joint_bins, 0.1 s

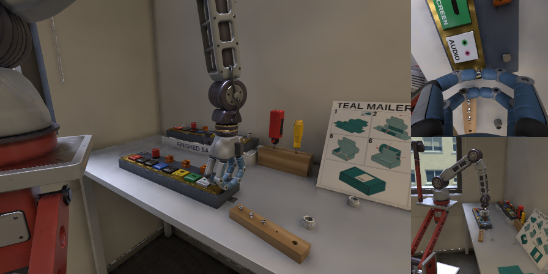R joints 90 49 122 2 9 -21, 223 -447 48, 0 -1 -100, 32 -95 1, 5, tips 18 -11 130, 18 10 130, -18 7 130, -18 -6 129. Torso joints 513. Camera -221 -188 324, 88 -39 -25, -41 -91 -1

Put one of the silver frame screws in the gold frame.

128 129 128 128 128 128 0 128 128 128 128 128 128 128 128 128 128 128 128 128
